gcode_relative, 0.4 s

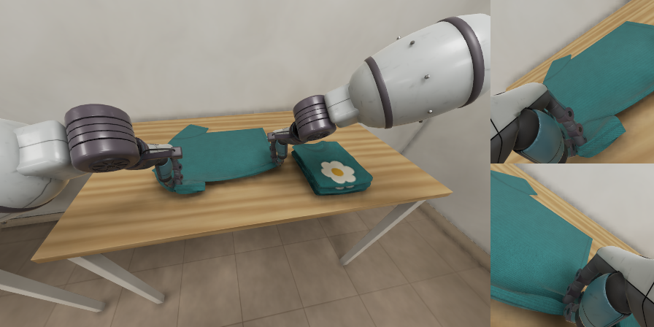R 692 -216 841, -1 -1 -100, 100 -2 -1, 0, tips 23 54 151, 32 71 155, 6 64 151. L 616 142 876, -3 0 -100, -100 1 3, 0, tips 19 -58 150, 37 -60 153, 5 -67 154. Base. Head -10 42. Camera 257 -14 1246, 73 -13 -67, -17 -98 0

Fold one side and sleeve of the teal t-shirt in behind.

T1 G91 G1 X6.5 Y0.0 Z8.7 A0.2 B2.8 C0.1 S0.0
T2 G91 G1 X25.7 Y0.0 Z25.7 A-0.1 B2.6 C0.0 S0.0
T2 M100 (thumb) -0.3 -1.0 -0.4
T2 M100 (index) 0.7 -1.6 0.9
